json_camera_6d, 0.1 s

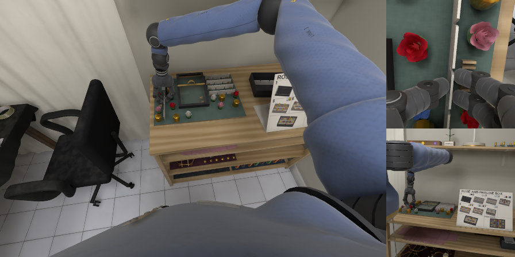R -171 -176 915, -9 56 83, -99 5 -14, 4, tips 0 -13 177, 15 13 178, -15 13 178. Base. Head -6 57. Camera 717, 0 -55 -84
{"arm": {"position": [-0.171, -0.176, 0.915], "rotation": [0.117, 0.830, -0.545, -0.989, 0.050, -0.137], "gripper": 0.004, "thumb": [0.000, -0.013, 0.177], "index": [0.015, 0.013, 0.178], "middle": [-0.015, 0.013, 0.178]}, "base": [0.000, 0.000, 0.000], "head": [-0.103, 0.988]}

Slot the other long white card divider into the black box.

{"arm": {"position": [-0.171, -0.176, 0.915], "rotation": [0.117, 0.830, -0.545, -0.989, 0.050, -0.137], "gripper": 0.000, "thumb": [0.000, -0.009, 0.177], "index": [0.015, 0.008, 0.178], "middle": [-0.015, 0.008, 0.178]}, "base": [0.000, 0.000, 0.000], "head": [-0.101, 0.988]}
